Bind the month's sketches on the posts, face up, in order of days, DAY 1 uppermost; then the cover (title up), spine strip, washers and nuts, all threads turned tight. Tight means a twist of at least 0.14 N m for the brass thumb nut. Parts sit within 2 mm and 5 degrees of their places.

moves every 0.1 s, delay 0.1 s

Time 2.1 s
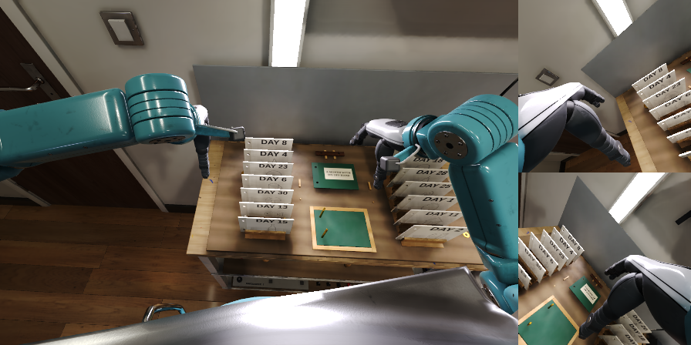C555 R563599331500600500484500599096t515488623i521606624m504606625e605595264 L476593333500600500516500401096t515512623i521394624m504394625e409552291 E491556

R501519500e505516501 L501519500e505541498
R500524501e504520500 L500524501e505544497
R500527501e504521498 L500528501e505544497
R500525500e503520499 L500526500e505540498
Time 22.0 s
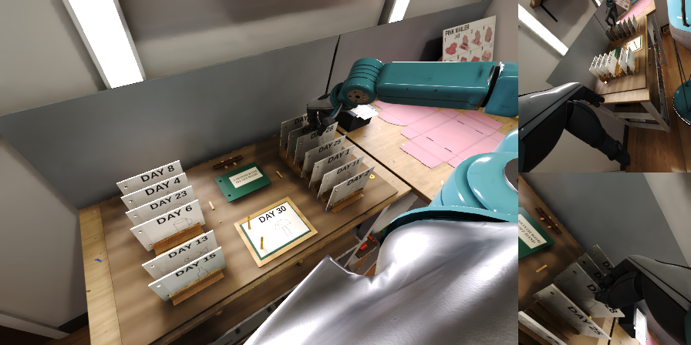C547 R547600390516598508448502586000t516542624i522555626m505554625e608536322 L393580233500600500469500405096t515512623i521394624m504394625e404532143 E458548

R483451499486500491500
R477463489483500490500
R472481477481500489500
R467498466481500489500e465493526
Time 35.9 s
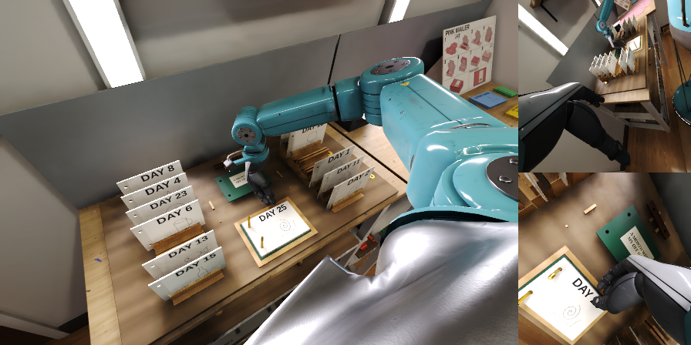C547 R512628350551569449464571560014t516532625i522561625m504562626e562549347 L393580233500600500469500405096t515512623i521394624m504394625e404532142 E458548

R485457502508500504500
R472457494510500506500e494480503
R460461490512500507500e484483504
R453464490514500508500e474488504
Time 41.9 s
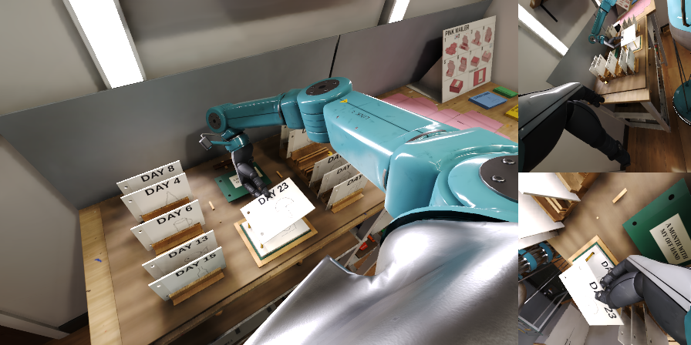C547 R509615342564508424496600507000t517543623i522558625m504553624e535556345 L393580233500600500469500405096t515512623i521394624m504394625e404532143 E458548

hold
R500501500500500501500
R500503499499500502500
R500505499498500503500
R500506499498500503500
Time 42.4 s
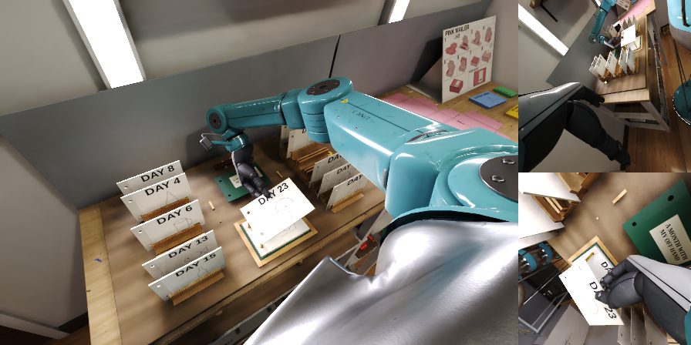C547 R509615342564509424495600507000t517543623i522558625m504553624e536556345 L393580233500600500469500405096t515512623i521394624m504394625e404532143 E458548

R500506499
R500506500
R500506500
R500506500
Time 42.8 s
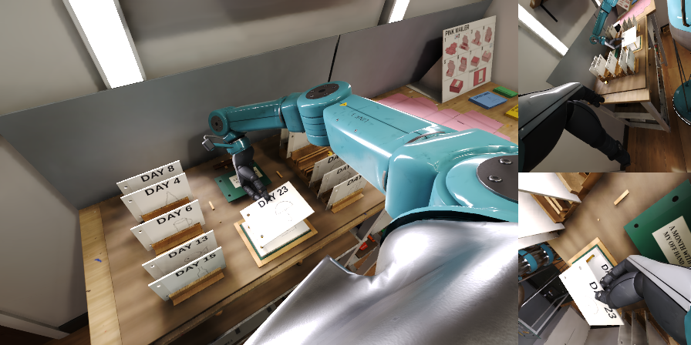C547 R509618342564509423492600505000t517543623i522558625m504553624e535558344 L393580233500600500469500405096t515512623i521394624m504394625e404532143 E458548

R500507500
R500508500
R500511500501499501500
R500513500502499501500
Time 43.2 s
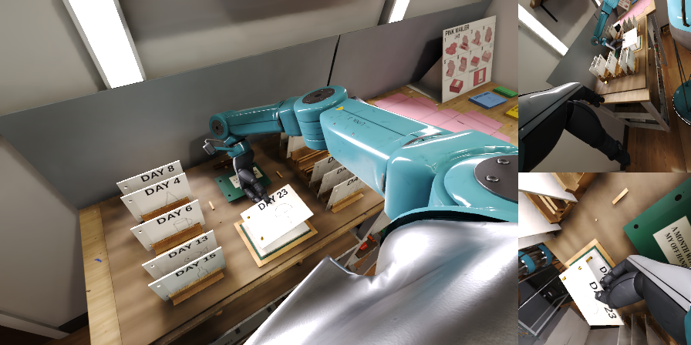C547 R509621342564509423492600505000t517543623i522558625m504553624e534560343 L393580233500600500469500405096t515512623i521394624m504394625e404532143 E458548

R500512500502499501500
R500509500502499501500
hold
hold
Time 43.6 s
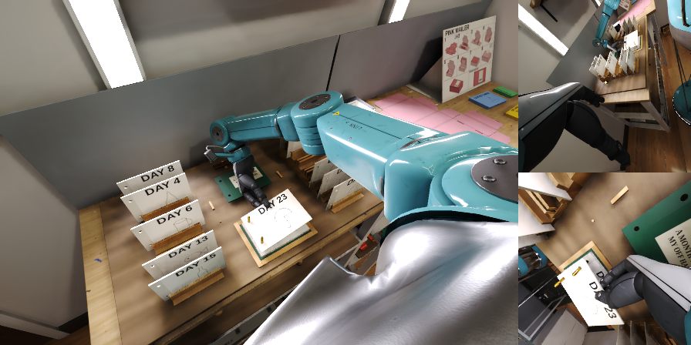C547 R510626342565512425491599508000t516543623i522558625m504553624e533562343 L393580233500600500469500405096t515512623i521394624m504394625e404532143 E458548

hold
R500501500504500501500t499501499i500497499m500499499
R501502499508500501500t499500500i500499500m500499500
R501502499512500502500t500499500i500501500m500501500
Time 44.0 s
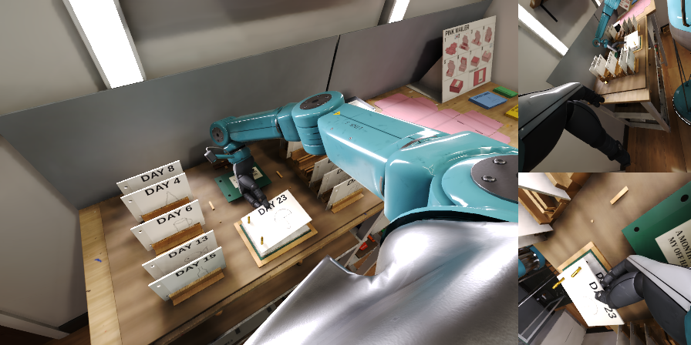C547 R510626342565514425490599510000t516543623i522558625m504554624e534561343 L393580233500600500469500405096t515512623i521394624m504394625e404532143 E458548

R501503499516500502500t500499500i500503500m500501500
R501503499517500504500i500503500m500502499
R502502498516500506500t500498500i500504500m500502499
R502501498515500509500t500497499m500503499e526485505
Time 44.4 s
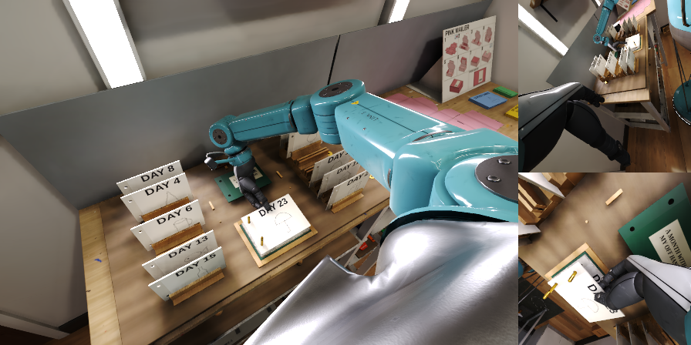C547 R510628342564532430486594531003t516540624i522559625m504557625e543557346 L393580233500600500469500405096t515512623i521394624m504394625e404532143 E458548

R502502498515500511500t500497499i500501500
R502501500514500512500t500498500m500502500
R503500503512500511500i500499500m501500500
R505498515510500509500m500499500
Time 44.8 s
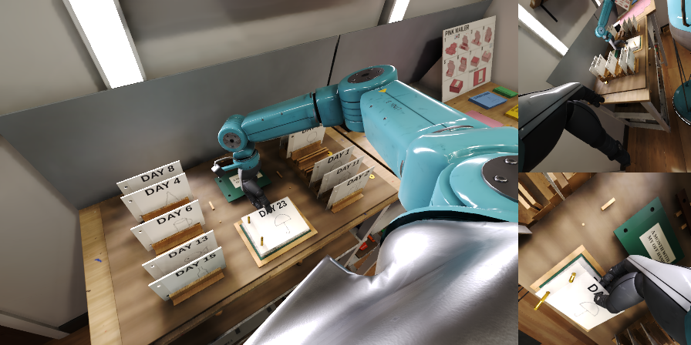C547 R511630342557556441473582551009t516537623i522562625m504560624e555552347 L393580233500600500469500405096t515512623i521394624m504394625e404532143 E458548

R507494526508499507500
R505481525507500505500
R503468520506500504500t500498500m500501500
R503459520507500504500t500497501m500502501
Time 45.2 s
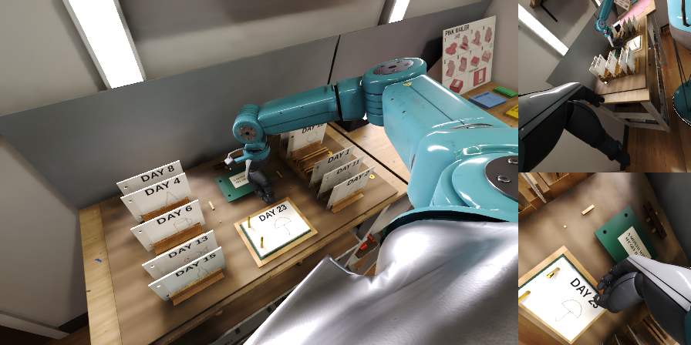C547 R512627350550570449464571561008t516537623i522561625m504559624e563548347 L393580233500600500469500405096t515512623i521394624m504394625e404532142 E458548

R504457524508500504500t499497501
R507460535509500505500t499497501i499500500
R509464545509500505500
R510466549509500505500e509486498
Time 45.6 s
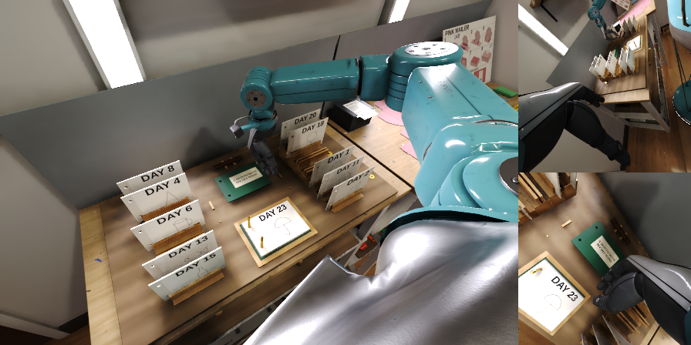C547 R514609362545579458459560569012t515533624i522561625m504561625e571541346 L393580233500600500469500405096t515512623i521394624m504394625e404532143 E458548

R510467550510500506500e508487498
R513469549511500506500e509490497
R517473547512500507500
R528483544515500509500
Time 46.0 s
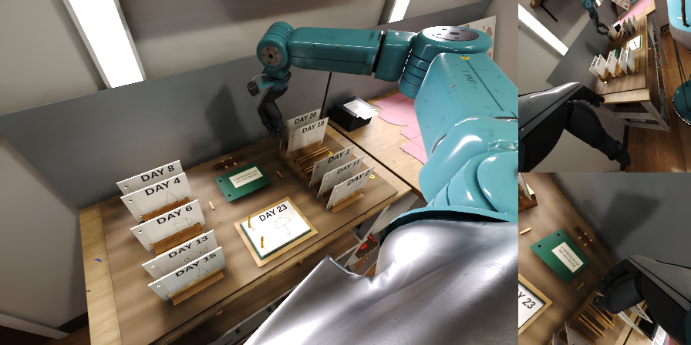C547 R518595384538588470455546576013t515533625i521561625m504561625e575536345 L393580233500600500469500405096t515512623i521394624m504394625e404532143 E458548

R537495539519500510500
R539506532520500511500
R533513525519500511500
R522520516514500508500
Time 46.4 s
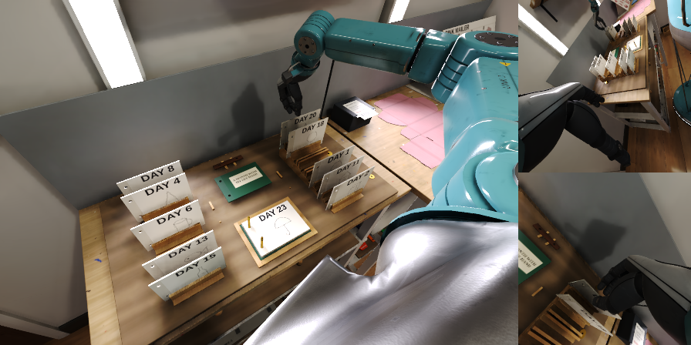C547 R532592402524597494450518585013t515533625i521561625m504561625e588536339 L393580233500600500469500405096t515512623i521394624m504394625e404532143 E458548

R511523508509500505500
R504520503505499503500
R501513501
R500506500
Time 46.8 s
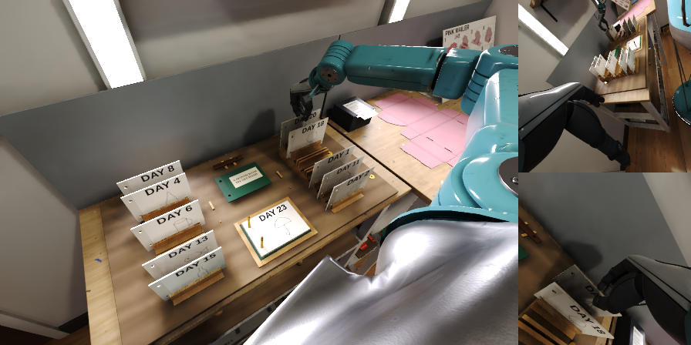C547 R538601407515598509449500586013t515532625i521561625m504561625e595538334 L393580233500600500469500405096t515512623i521394624m504394625e404532143 E458548

hold
hold
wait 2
Rt501511499i501496500m500494500
hold
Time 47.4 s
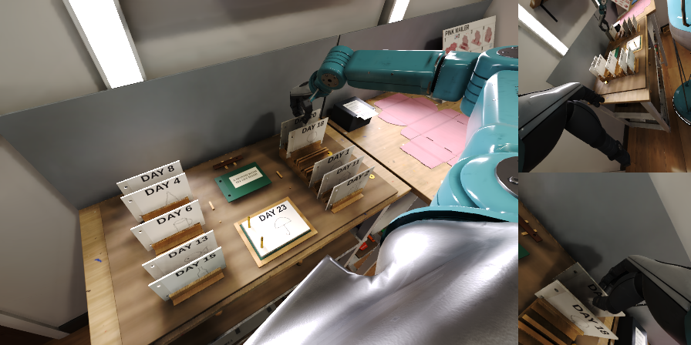C547 R538602407515598509448500586013t515532625i521561625m504561625e595538334 L393580233500600500469500405096t515512623i521394624m504394625e404532143 E458548

Rt501511498i500496500m500494499
Rt501506498i499495499m500495498
Rt501508497i499494499m501492497
Rt501509496i500494498m501492496
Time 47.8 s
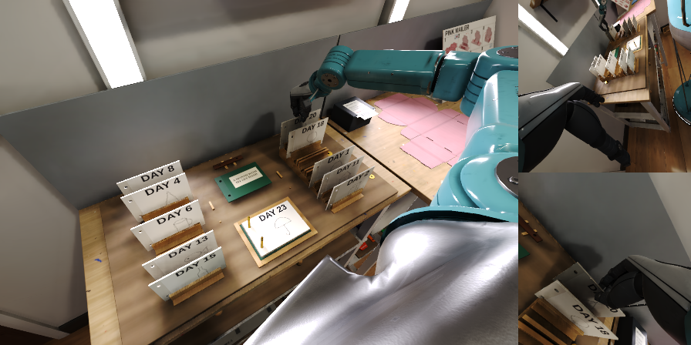C547 R538602407515599509448500586000t516541624i521557625m504556625e595538334 L393580233500600500469500405096t515512623i521394624m504394625e404532143 E458548

Rt501512495i500493498m501491495
Rt501515494i500492497
Rt501517493m500491495
Rt501518492i499491496
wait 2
R500494500
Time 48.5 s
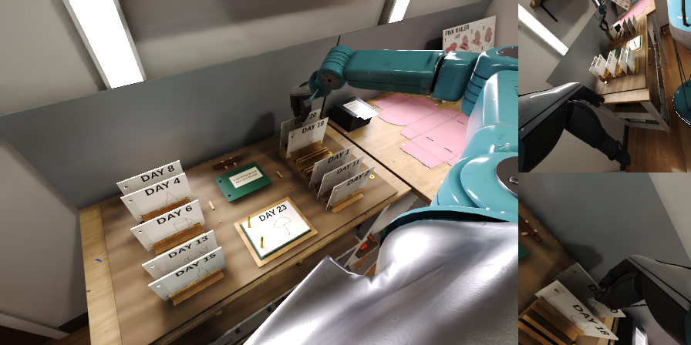C547 R538603407515599509448500586000t516541623i521554625m504554624e595538334 L393580233500600500469500405096t515512623i521394624m504394625e404532143 E458548

R499486500
R496472501497501498500
R493460502494501496500
R488452501489500493500
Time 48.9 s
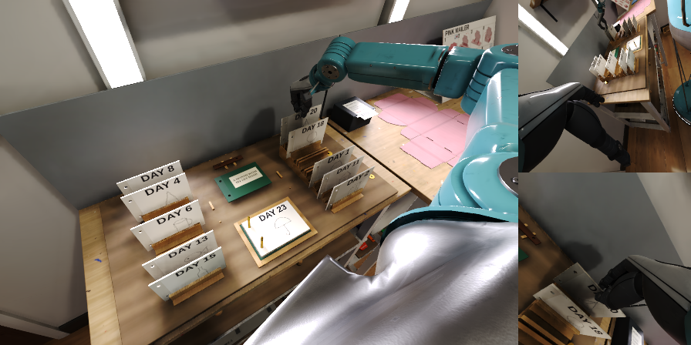C547 R537596407516598507449502586000t516542623i521555625m504554624e595538334 L393580233500600500469500405096t515512623i521394624m504394625e404532143 E458548

R484451497485500491500i499492497m501493497e468486520
R479464483483500490500m501494497e467485518
R477482469482500489500m501495498
R476500457482500489500i500491496m500496498
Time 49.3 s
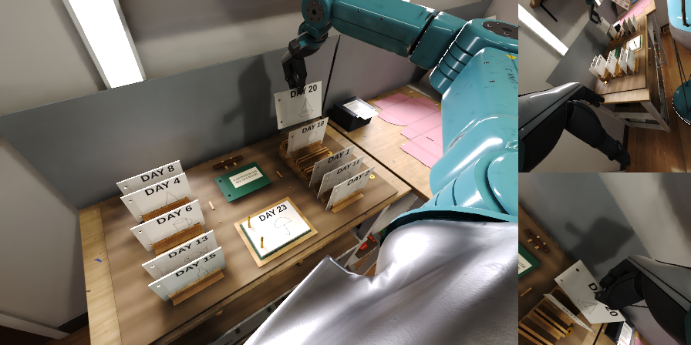C547 R531577404527596488450525583000t516542623i521555625m504554624e583532341 L393580233500600500469500405096t515512623i521394624m504394625e404532142 E458548

R475509451482500489500
R474514447481500489500t501516493
R474516446481500489500
R476519448481500489500e472502508
